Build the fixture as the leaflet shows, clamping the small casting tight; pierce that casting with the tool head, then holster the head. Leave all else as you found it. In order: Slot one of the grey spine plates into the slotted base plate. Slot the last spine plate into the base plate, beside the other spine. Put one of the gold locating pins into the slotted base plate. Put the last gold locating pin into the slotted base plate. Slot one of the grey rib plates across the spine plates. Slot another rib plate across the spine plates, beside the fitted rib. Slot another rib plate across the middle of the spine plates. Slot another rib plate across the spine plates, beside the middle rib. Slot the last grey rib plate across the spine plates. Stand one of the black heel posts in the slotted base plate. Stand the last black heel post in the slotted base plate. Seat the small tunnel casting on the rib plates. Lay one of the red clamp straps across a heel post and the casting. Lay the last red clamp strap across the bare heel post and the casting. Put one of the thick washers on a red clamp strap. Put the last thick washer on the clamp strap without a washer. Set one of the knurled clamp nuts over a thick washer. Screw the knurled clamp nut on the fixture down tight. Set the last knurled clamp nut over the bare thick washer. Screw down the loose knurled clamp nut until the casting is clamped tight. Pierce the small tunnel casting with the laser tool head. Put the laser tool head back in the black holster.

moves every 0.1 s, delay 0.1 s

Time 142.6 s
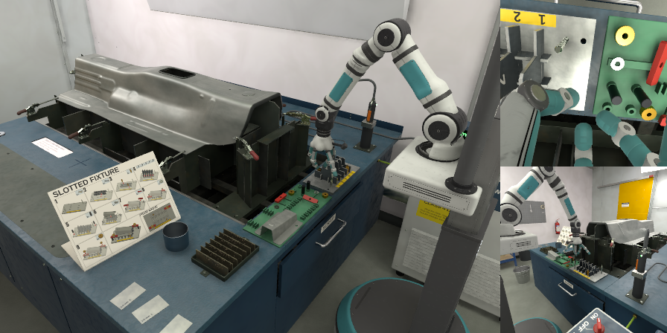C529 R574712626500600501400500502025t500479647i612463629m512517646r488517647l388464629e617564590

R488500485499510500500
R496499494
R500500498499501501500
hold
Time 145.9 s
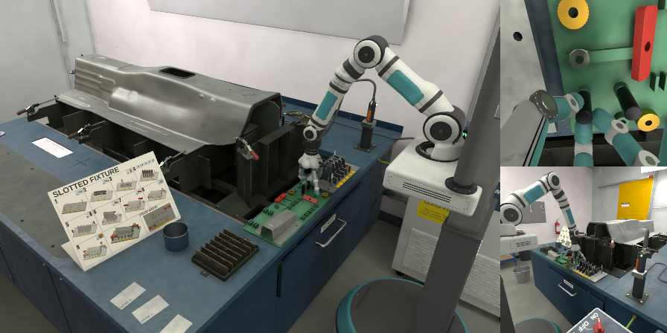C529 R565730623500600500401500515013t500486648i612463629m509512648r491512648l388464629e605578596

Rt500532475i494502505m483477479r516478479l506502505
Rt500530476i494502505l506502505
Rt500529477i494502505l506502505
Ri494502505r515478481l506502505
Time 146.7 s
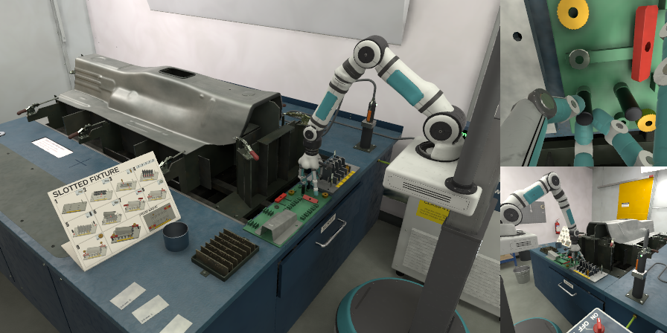C529 R565731623500600500401500515009t500488646i600468640m508511646r493510646l401468640e605578596

R501489500
R501482500l505502502
R502475500l504502502
R505468500
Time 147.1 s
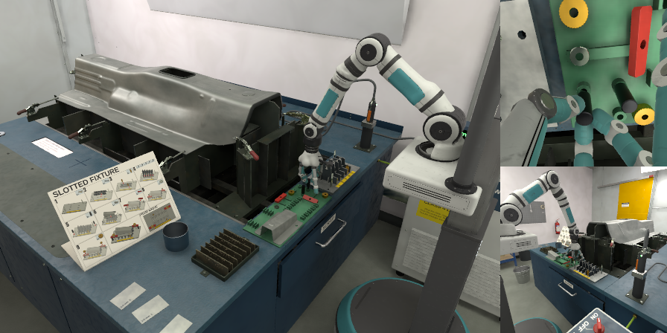C529 R565725624500600500401500515009t500488646i600468640m508511646r493510646l408470644e608573593

R510465500500502500500
R522469500500513500500
R535477500500525500500
R542486501500531500500
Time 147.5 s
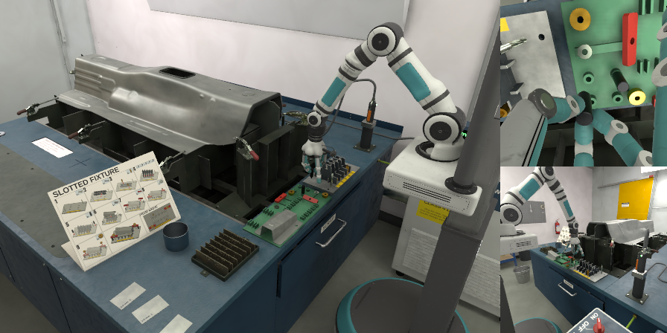C529 R570713623500600501403500522009t500488646i600468640m508511646r493510646l410471645e615565590

R542495500500531500500
R533509500500522500500
R521521500500511500500
R510531500
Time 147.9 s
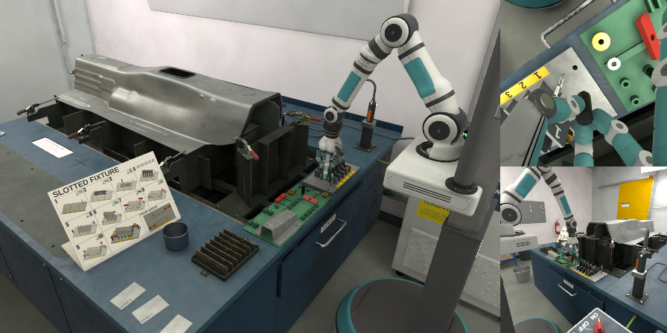C529 R586711623499600501420499560009t500488646i600468640m508511646r493510646l410471645e624560590

R504535500
R502528500
R501516500500500500500
R501506500
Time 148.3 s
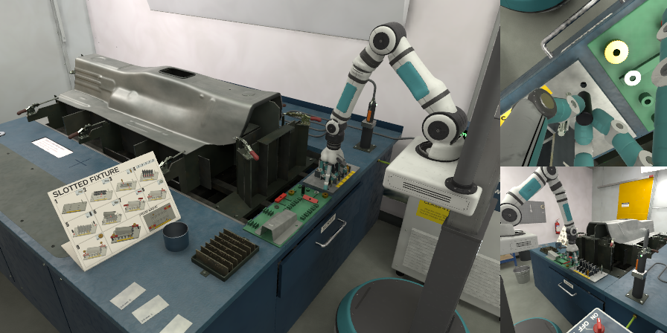C529 R588725624500600501422500562009t500488646i600468640m508511646r493510646l410471645e617568597

hold
hold
hold
R501503500500499501500
R502508500500499502500
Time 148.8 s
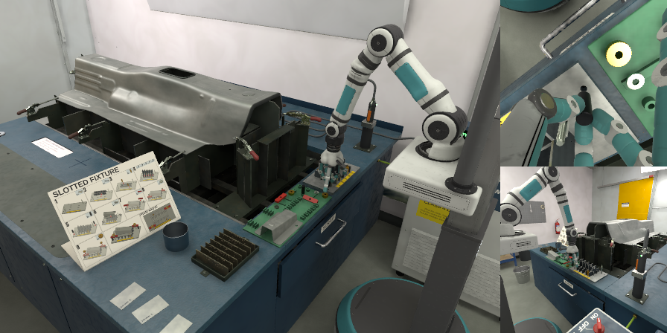C529 R588727624500600501422500562009t500488646i600468640m508511646r493510646l410471645e616569598

R502508500
R501506500
hold
hold
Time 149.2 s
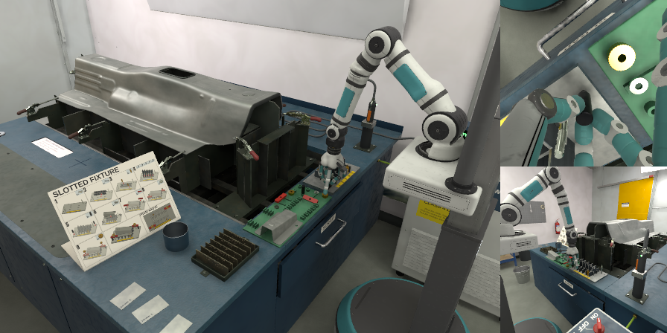C529 R589730624498600501421498562009t500488646i600468640m508511646r493510646l410471645e615571600

R501499500
hold
hold
R501501500
R501503500
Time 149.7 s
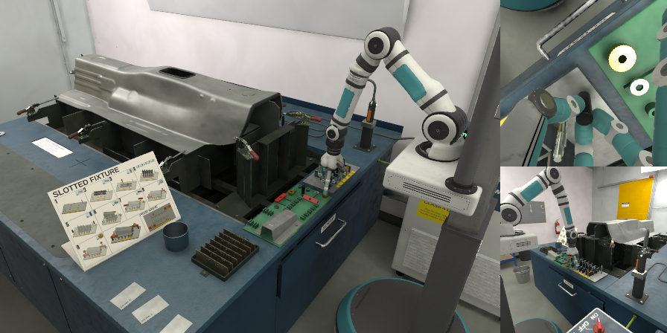C529 R589730624498600501421498562009t500488646i600468640m508511646r493510646l410471645e615572600

R501504500t501528478m484476479l501500500
R501503500
R501502500
hold
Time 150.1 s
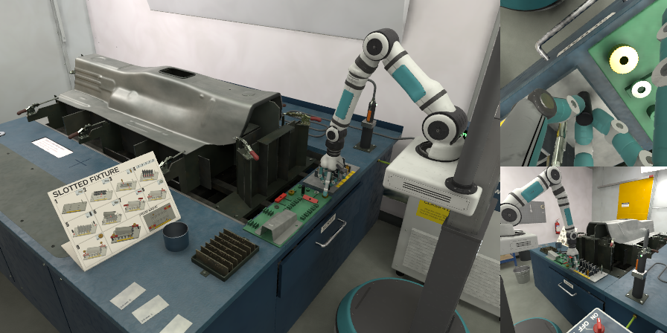C529 R588732624498600501421498562009t500488646i600468640m508511646r493510646l411471645e614573601

hold
R501500499
Rt500522485m487482486r512483487
Rt500508496m495493496r504494496
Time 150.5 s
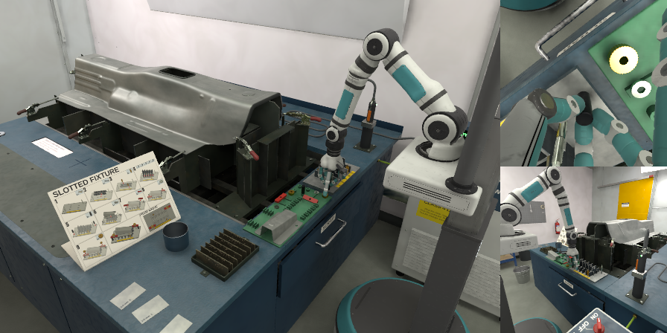C529 R588732624498600501421498562009t500488646i600468640m508511646r493510646l411471645e614573601

Rt500499500m501500500r500501500
R502500500
Rt500500499m500500499r500500499
Rt500500499m500500499r500500499
